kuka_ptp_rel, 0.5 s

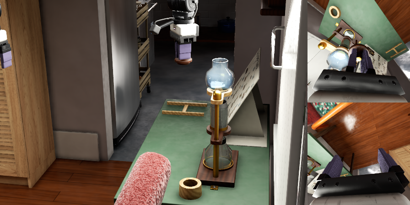R joints 65 11 -74 82 64 -97 67, 537 12 379, 0 0 -100, 0 -100 0, 94. L joints -10 119 -39 115 104 -34 -36, 288 572 395, 0 0 -100, -71 -70 -1, 14. Torso joints 537. Base. Camera 1733 1199 845, -83 -42 -36, -44 90 -3

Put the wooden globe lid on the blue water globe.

R: PTP_REL {A1 -0.02, A2 -0.01, A3 -0.02, A4 -0.07, A5 -0.03, A6 0.06, A7 -0.04}
L: PTP_REL {A1 13.25, A2 -0.58, A3 -8.81, A4 -13.19, A5 12.91, A6 -10.60, A7 -22.01}
L: GRIP(6.5)
